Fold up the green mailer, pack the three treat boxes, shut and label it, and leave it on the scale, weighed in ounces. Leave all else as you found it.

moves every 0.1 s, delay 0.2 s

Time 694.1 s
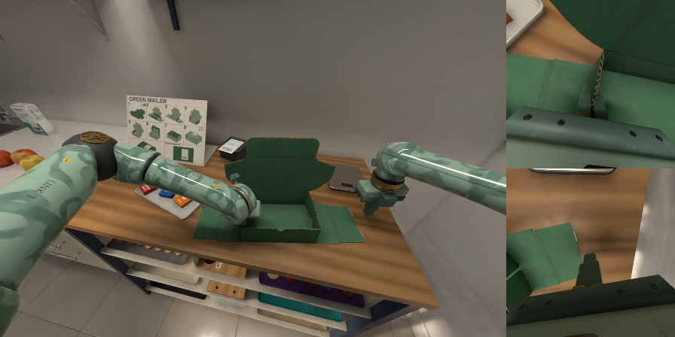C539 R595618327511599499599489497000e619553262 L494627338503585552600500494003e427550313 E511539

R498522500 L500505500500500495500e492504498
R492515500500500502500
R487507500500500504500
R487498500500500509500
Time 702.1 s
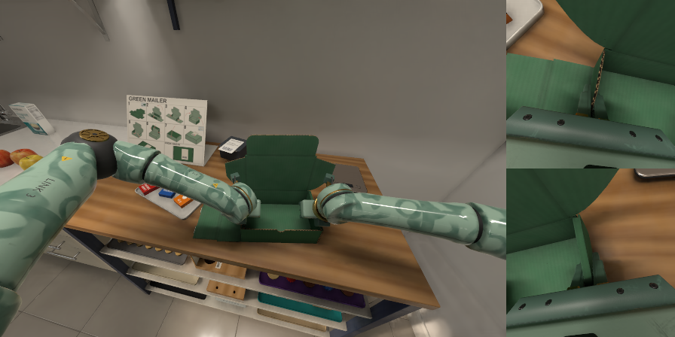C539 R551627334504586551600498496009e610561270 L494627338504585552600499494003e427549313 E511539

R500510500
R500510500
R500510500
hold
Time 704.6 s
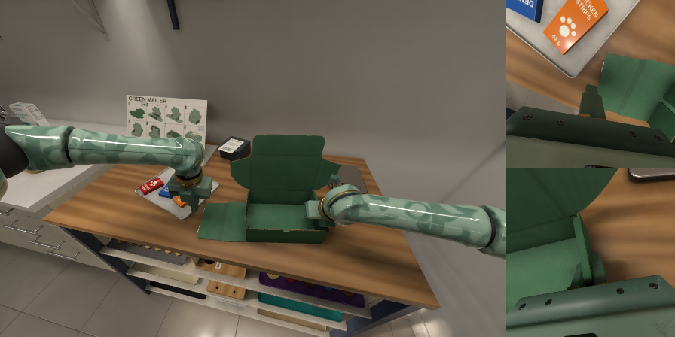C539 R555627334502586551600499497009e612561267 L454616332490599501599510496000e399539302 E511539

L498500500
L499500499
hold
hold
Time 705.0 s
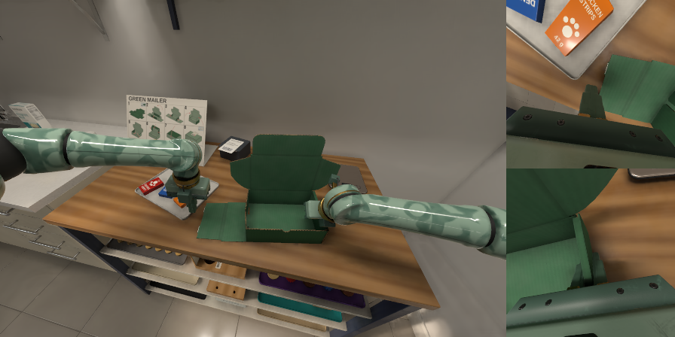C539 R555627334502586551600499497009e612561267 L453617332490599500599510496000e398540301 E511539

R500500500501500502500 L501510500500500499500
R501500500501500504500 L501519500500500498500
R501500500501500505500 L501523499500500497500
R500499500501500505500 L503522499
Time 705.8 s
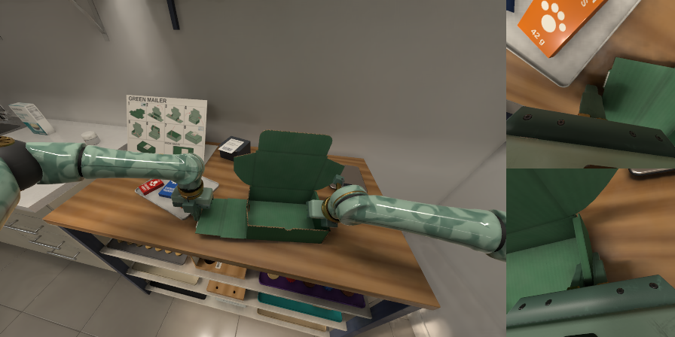C539 R555627334497585552600506496009e614561265 L455628332494600500600506496000e399547302 E511539

R495500499501500500500 L515490499500500481500
R495500499501500499500 L515490499500500481500
R495500500501500499500 L515490499499500481500
R495500500501499499500 L515492499499500481500
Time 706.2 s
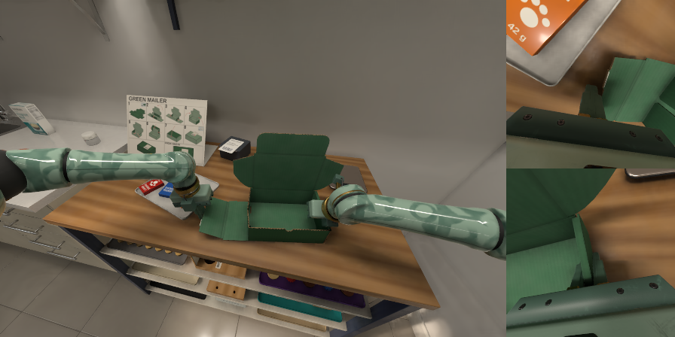C539 R556627334500586552600502496009e614561265 L461625332516599499599484496000e394549298 E511539

L516493499500500481500
R496500499501500501500 L516493499500500481500
L516490499499500481500
L517486499499499481510
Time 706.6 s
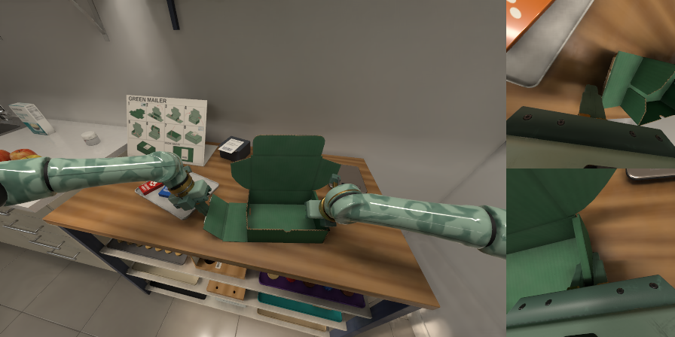C539 R556627335503586551600499496009e612561267 L466622332539592498592461496000e387552293 E511539

L521480499500499482509
L529475499500500483533
L535478499499500489500e509500509
L539484499499500494516e517498517
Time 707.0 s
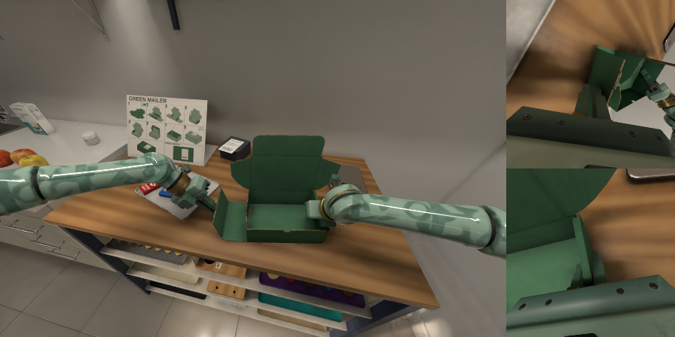C539 R555627334503586551600499496009e612561267 L474615332564576498576435497012e384555289 E511539

L540493499e521499520
L539502498500500500497e524501521
L533506499501500502500
L526508498501500504500
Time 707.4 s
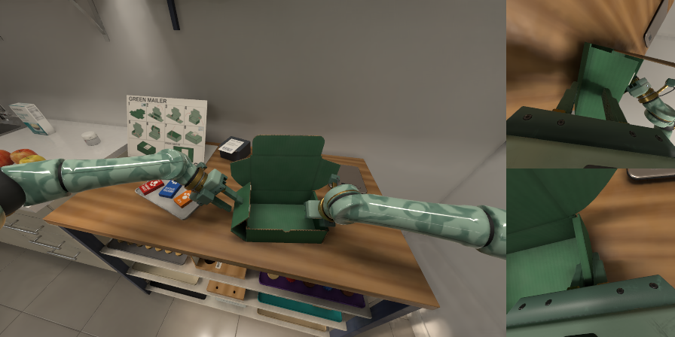C539 R555627334503586551600499496009e612561267 L491609331570571497571430497044e390556295 E511539

L516508498500500509500
L507507499500500515504
L503505500500500518500
L502504501501500518500
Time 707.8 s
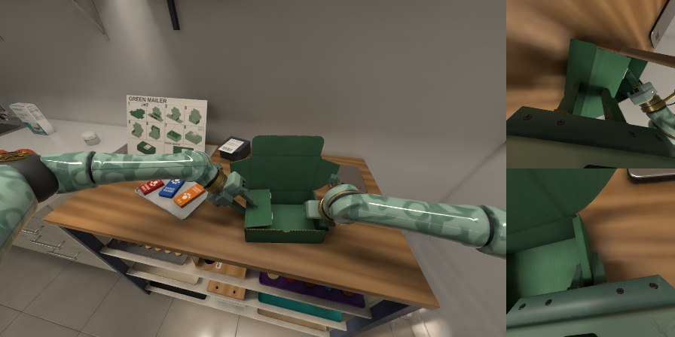C539 R555627334503586551600499496009e612561267 L500612330563577497577437497042e400554302 E511539

L502504502503500517500
L501505503505499517500
L501506504507498516500
L501507506509497516500
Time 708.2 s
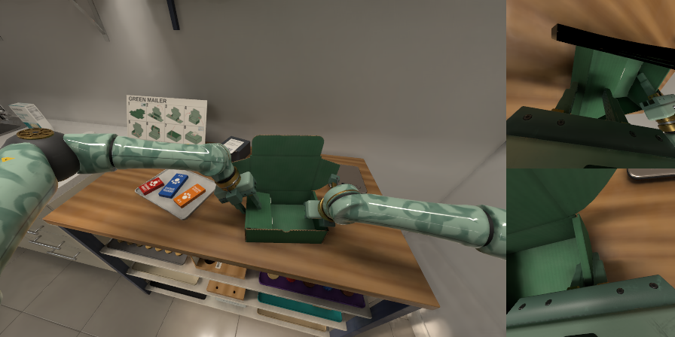C539 R555627334503586551600499496009e612561268 L501614331542591500591458496046e411546308 E511539

L500507506509497515500
L500506505509498515500
L499507505511498513500
L499509505514499511496
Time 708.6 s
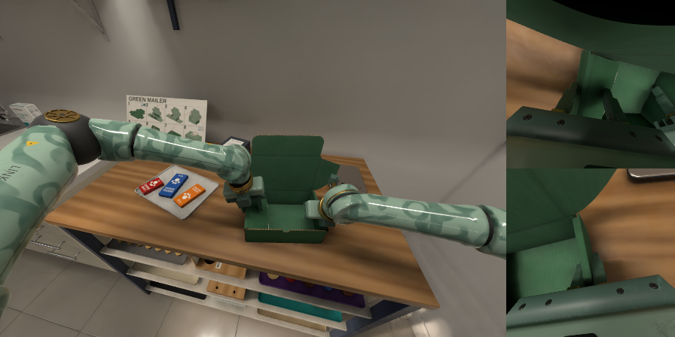C539 R555627334503586551600499496009e612561268 L502617333520597513598480496046e423540312 E511539

L499510504515499509500e524491502
L498511504515499508495e525496502
L499512504516499505500
L499512504516500502486
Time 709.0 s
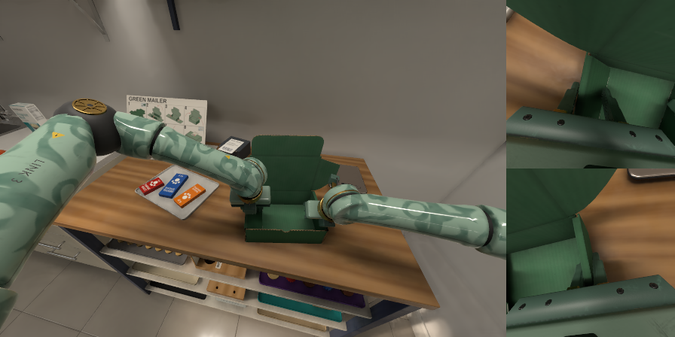C539 R555627334503586551600499496009e612561268 L502621335505594533600496496041e434536313 E511539

L497506502510500500500
L497502500504500500490
L495501500501500500490
L493500500501500501490
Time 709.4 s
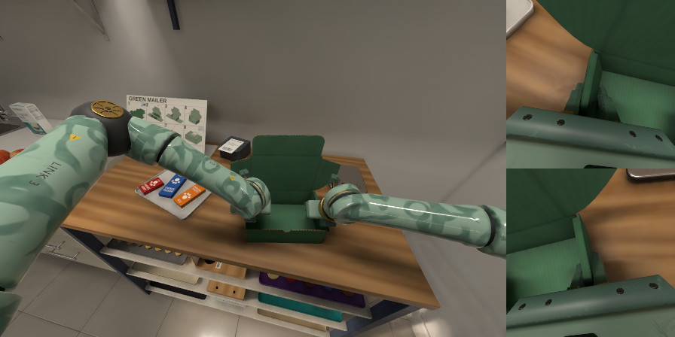C539 R555627334503586551600499496009e612561267 L500623337502586550600500496028e439537314 E511539

L492499500500500501490
L493499500500500502490
L494499500500500503490
L496500500500500503490
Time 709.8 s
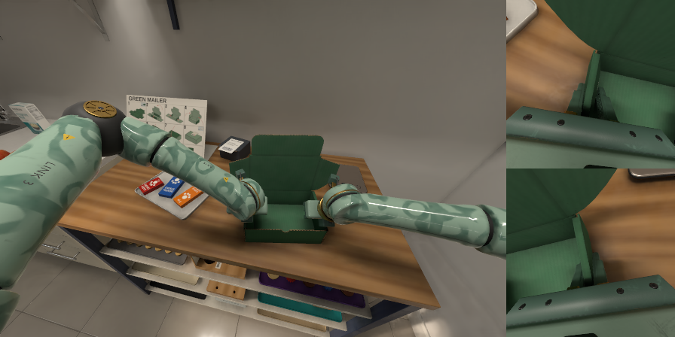C539 R554627334503586551600499496009e612561268 L499623337504586551600497496022e436537313 E511539

L497501500500500502491
L498501500500499502491
L498501499500499502492
L499501499500500502494
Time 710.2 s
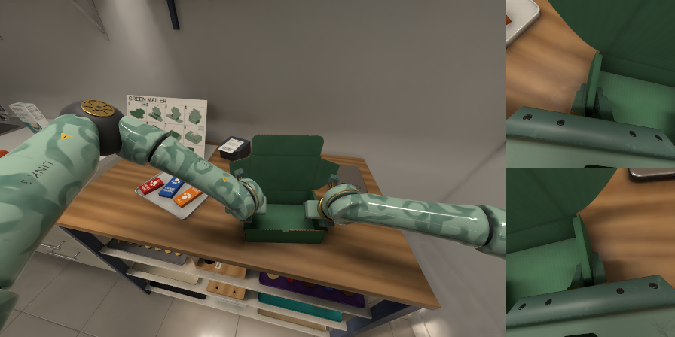C539 R554627334503586551600499496009e612561268 L498622337504586552600498496014e436536313 E511539

L500500500499500501495
L500500500499500501495
L500500499500500501495
L500501499500500500495
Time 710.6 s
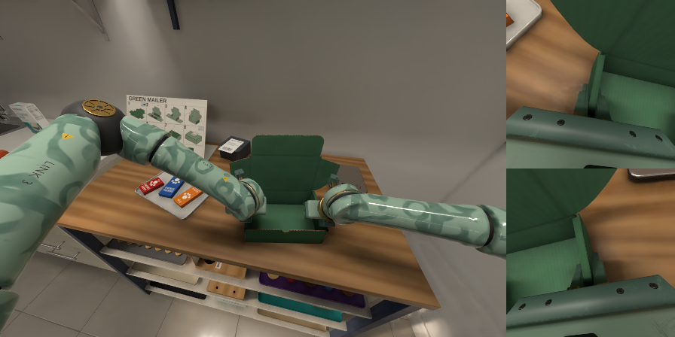C539 R555627334503586551600499496009e612561268 L498623337503586552600499496009e436536313 E511539

hold
L500500500
L500500500500500500510
L500500500500500500505
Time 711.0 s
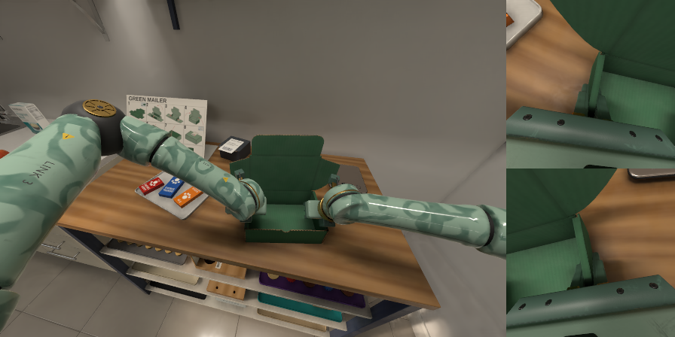C539 R555627334503586551600499496009e612561268 L498623337502586552600499496009e436536313 E511539

hold
hold
L500501500
L500507500
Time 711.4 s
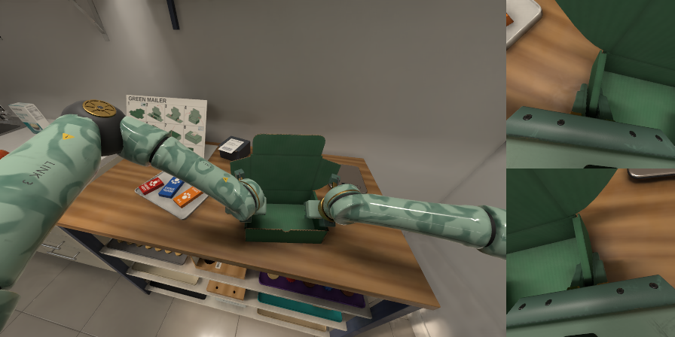C539 R555627334502586551600500496009e612561267 L497623337502586552600500496014e436536313 E511539

L500513499
L500510499
L499506499501500501486
L499502499
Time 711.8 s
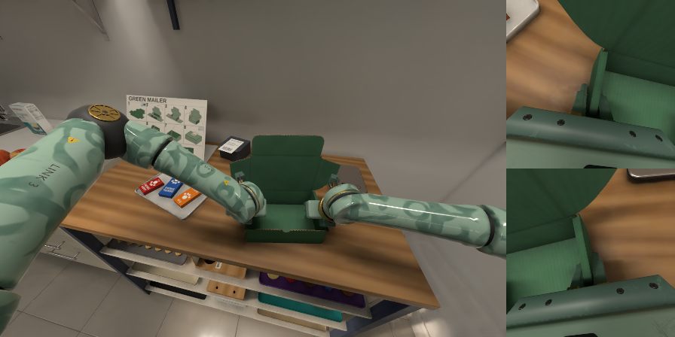C539 R555627334503586551600499496009e612561268 L498625337503586551600499496014e437538314 E511539

L499500500
L499499500
hold
hold
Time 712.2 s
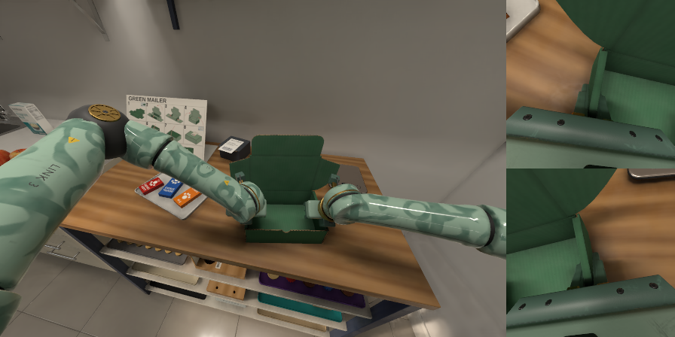C539 R555627334503586551600499496009e612561267 L498625336502586551600500496009e437538313 E511539

L500500501
hold
L500500501501500500500
hold
R500501500501500501507 L499500500501500500507
R500503500 L499503500
R500506500 L499505500
R500508500 L500508500
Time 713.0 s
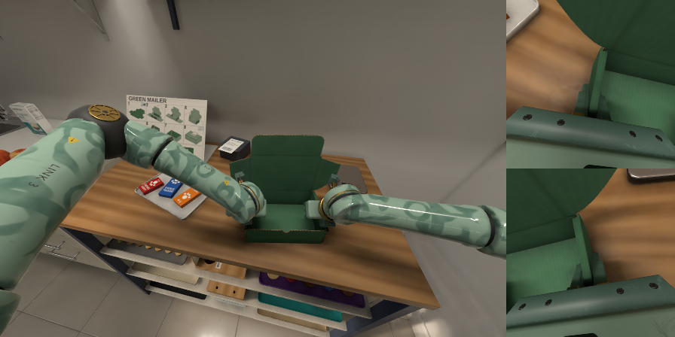C539 R555627334503586552600499496009e612561267 L498625336502586552600500496009e437538314 E511539

R500510500501500501500 L500510500e500511501
L499510500e499511501
R500510500
R500510500
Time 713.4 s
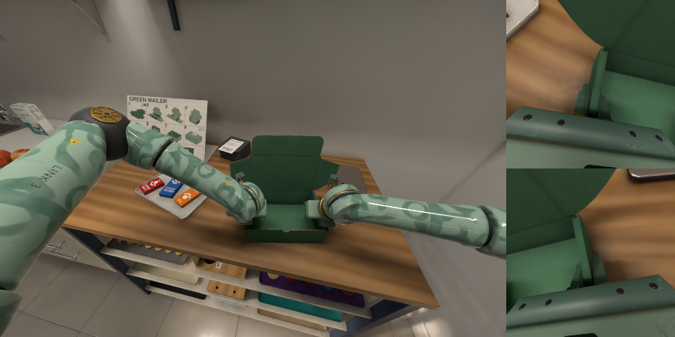C539 R555627335503586551600499496010e612561268 L498626337502586551600500497010e437540314 E511539

hold
hold
R500510500502500501518 L500509501502501501519
hold
hold
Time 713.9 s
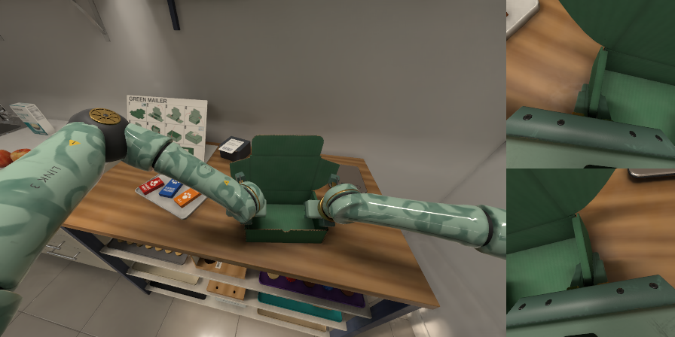C539 R555627335503586551600499496010e612561268 L498626337502586551600499496009e436540314 E511539

R501509500502500500500
R502509500502500498500 L498508501503500502500
R503509501503500495500 L498508501503500505500
R503508501503500493500 L498507501503500508500
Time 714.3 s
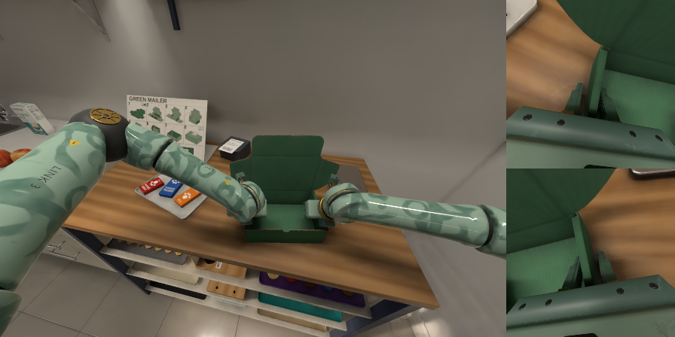C539 R555627335502587550600500496028e612561268 L498626337502586550600500496028e436540314 E511539

R503508500502500491500 L498507501503500509500
R502508500502500493500 L500507501503500507500
hold
R498498501500501501500 L502498501500499499497
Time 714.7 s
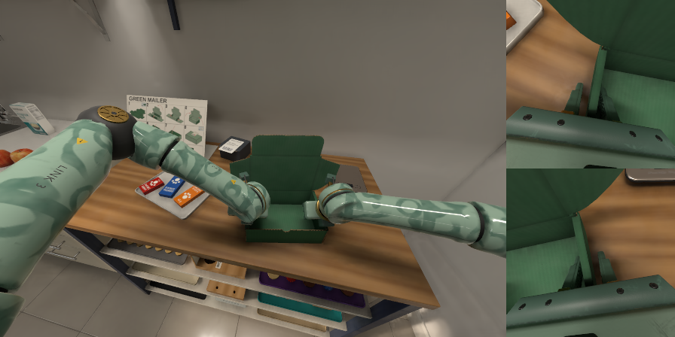C539 R556627334510586550599490497028e610561270 L497626337494586551599510495028e440539314 E511539

R497481501496501507500 L503481501495498493500
R498464502491501509500 L502464503490498492500
R498457500484501506500 L500458501483498495500
R499457499481496502500 L494462497479500498512
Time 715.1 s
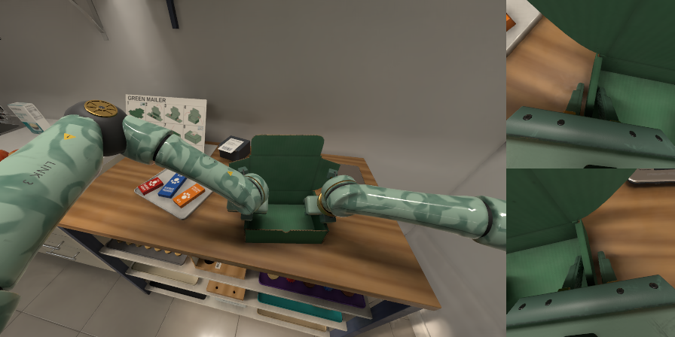C539 R555622334505589545600496497028e610558269 L497620336499589545600504495025e437536313 E511539

R501461497482489500500 L482471492479502500500
R504464494486481499506 L469480488480504500532
R506466490490474498500 L457489484482506501500
R507468488492469498505 L452496489486506501504
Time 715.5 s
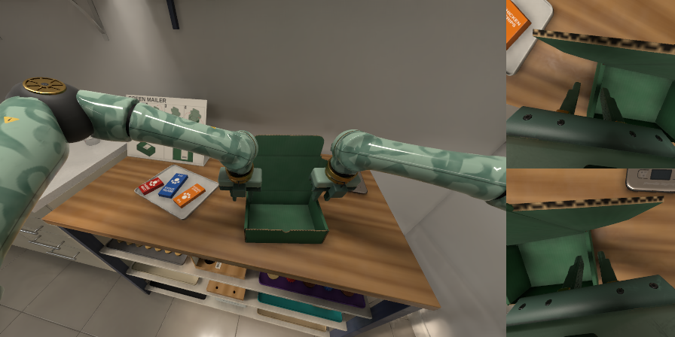C539 R555605333499598521600500507028e609546272 L492606335501598517600500493052e427528310 E511539

R509469490493468498500 L451500502491505501500
R512471495494468499500 L453504516496504501500
R516471501496468500500 L454506527498503500500
R520473507499468500496 L455507531499502500500
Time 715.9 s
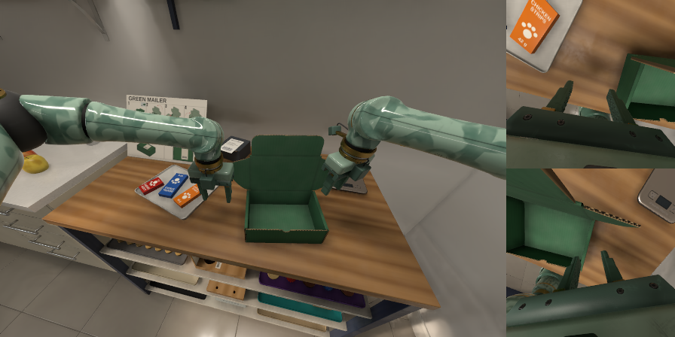C539 R559591329494600508587501549038e610540271 L472604334500600501599500485063e410529306 E511539

R523474514502468501500 L456507532500502501500
R525476519502468501496 L456507533501503501500
R525479522503468501500 L455507533501503501500
R519487525503468502500 L455507533500502500500
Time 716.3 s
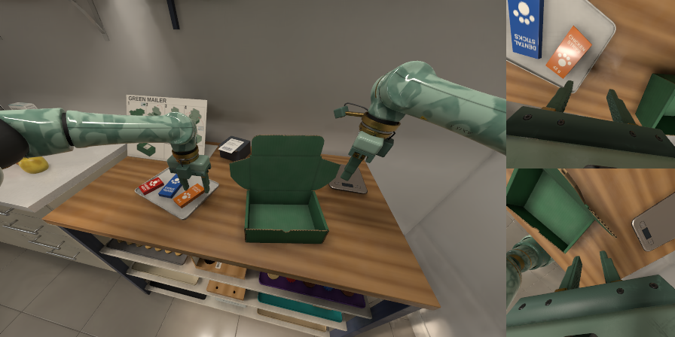C539 R568579333490599503554503584031e610538270 L453607348500600499598499481063e401535302 E511539

R510498529503468502500 L456507533500502500500
R504504524503475501500 L459507531501502501500e504508503
R501503512502488500500 L463506527501502501500e507507505
R500501502501498499497 L473503520501502500500e507505504
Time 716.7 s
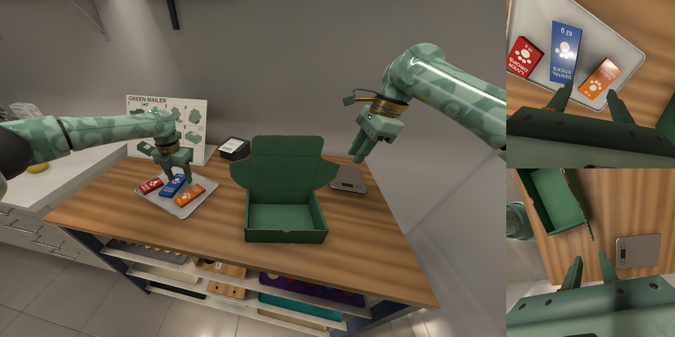C539 R574575344486599500509501600030e604539276 L434610362501600499597499478063e398540301 E511539

L483502512e506505505
L491501507
L495501505
hold
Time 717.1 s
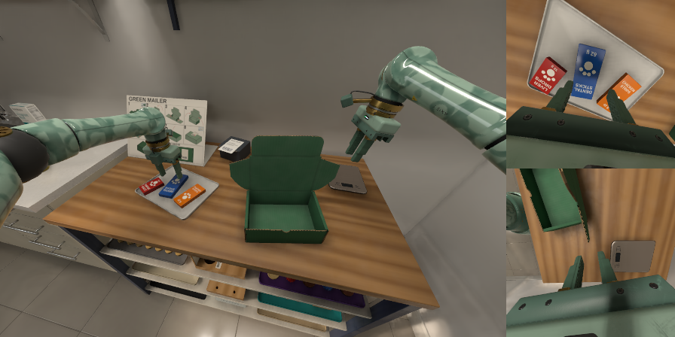C539 R575576346486599500504500600027e600540278 L424612370501600499597499476063e401543303 E511539

hold
hold
hold
L498519500
L498537501
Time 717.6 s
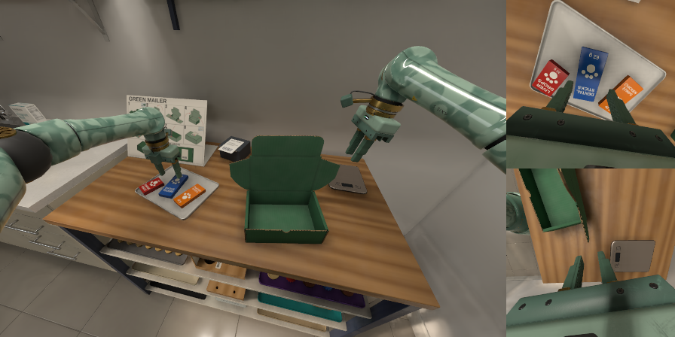C539 R575576346487599500504500600027e601540278 L423613371501600500597499476063e402544304 E511539

L498536501
L500523500
L500511499
hold
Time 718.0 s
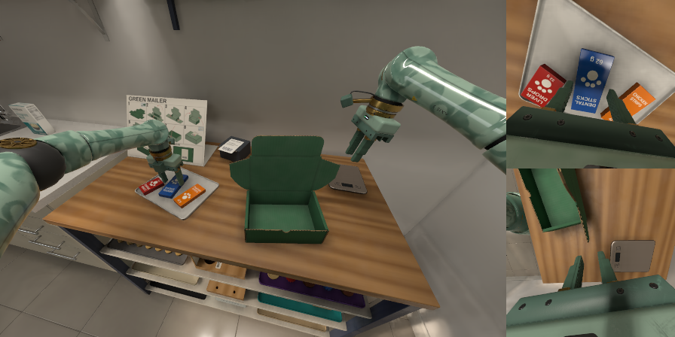C539 R575576346487599500504500600027e601540277 L422624372501600499597499476063e404550304 E511539

hold
L500500500500500500479
hold
hold
